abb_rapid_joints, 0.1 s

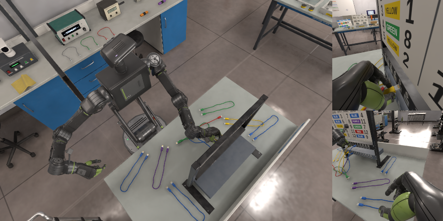R joints -20 63 52 102 112 -90 6, 333 -425 287, -12 63 -77, 98 18 -1, 14, tips 15 26 124, 15 68 125, 7 43 74, -10 41 66, -22 39 59. L joints 56 -1 -33 62 -28 -100 114, 681 186 198, 56 11 -82, 0 -99 -13, 3, tips 16 -34 124, 16 -58 126, 6 -45 62, -10 -43 56, -22 -42 51. Torso joints 451. Base. Camera 809 -284 1322, -40 29 -87, 67 74 -6
T_ROB_R: MoveAbsJ [-20.4,63.2,51.7,102.1,111.6,-90.1,5.9], vmax, fine, tool0;
T_ROB_R: g_MoveTo 14.0;
T_ROB_R: Set_thumb [15.0,26.4,124.4];
T_ROB_R: Set_index [15.0,67.6,125.1];
T_ROB_R: Set_middle [6.5,43.2,74.4];
T_ROB_R: Set_ring [-9.7,40.5,65.8];
T_ROB_R: Set_little [-21.5,39.0,59.5];
T_ROB_L: MoveAbsJ [56.3,-1.3,-32.5,61.7,-28.3,-100.2,114.4], vmax, fine, tool0;
T_ROB_L: g_MoveTo 2.8;
T_ROB_L: Set_thumb [15.7,-33.7,123.8];
T_ROB_L: Set_index [16.1,-57.6,125.5];
T_ROB_L: Set_middle [6.5,-45.4,62.3];
T_ROB_L: Set_ring [-10.0,-43.2,55.8];
T_ROB_L: Set_little [-21.8,-41.6,50.7];
Set_torso [451.0];
Set_base [0.0,0.0,0.0];

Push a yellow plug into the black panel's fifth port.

T_ROB_R: MoveAbsJ [-20.4,63.1,51.8,102.1,111.6,-90.2,5.9], vmax, fine, tool0;
T_ROB_R: g_MoveTo 13.5;
T_ROB_R: Set_thumb [14.6,26.4,124.2];
T_ROB_R: Set_index [14.7,67.8,125.1];
T_ROB_R: Set_middle [6.5,43.2,74.5];
T_ROB_R: Set_ring [-9.7,40.6,65.9];
T_ROB_R: Set_little [-21.4,39.1,59.5];
T_ROB_L: MoveAbsJ [56.0,-1.2,-33.0,62.2,-28.8,-100.6,114.1], vmax, fine, tool0;
T_ROB_L: g_MoveTo 0.0;
T_ROB_L: Set_thumb [17.3,-45.2,120.2];
T_ROB_L: Set_index [17.8,-45.8,121.6];
T_ROB_L: Set_middle [6.4,-45.4,62.2];
T_ROB_L: Set_ring [-10.1,-43.4,55.6];
T_ROB_L: Set_little [-21.1,-40.8,51.4];
Set_base [0.1,0.1,0.0];
